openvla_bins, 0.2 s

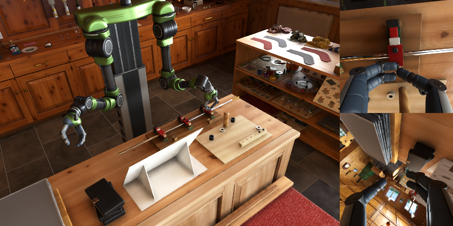R -460 141 1264, 19 91 -35, 64 15 75, 41, tips 0 -30 145, 12 29 147, -12 29 147. L 270 -26 1771, 6 81 58, 91 -28 30, 0, tips 0 9 130, 12 -7 131, -12 -7 131. Base. Camera 1967, -6 -81 -58

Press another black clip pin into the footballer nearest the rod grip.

128 128 128 128 128 128 84 128 128 128 128 128 128 128 128 128 128 128 128 128 128 128 0 128 128 128 128 127 127 128 127 128 128 128 128
